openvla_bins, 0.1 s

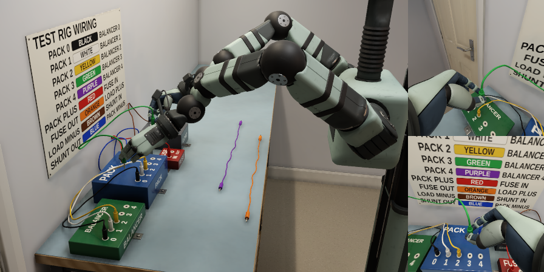R -151 -51 1251, -40 88 -26, -85 -25 46, 2, tips 13 28 104, 13 48 105, 5 37 55, -8 35 49. L -197 47 1042, -65 51 57, 45 -35 82, 1, tips 12 -30 105, 13 -50 106, 5 -37 55, -9 -35 49. Base. Camera 678, 1 -92 -40

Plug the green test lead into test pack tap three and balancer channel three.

126 138 133 128 114 125 0 128 130 128 129 127 128 128 128 128 128 128 128 125 141 134 130 119 125 0 128 128 128 128 128 128 128 128 128 128 128 128 128 128 128
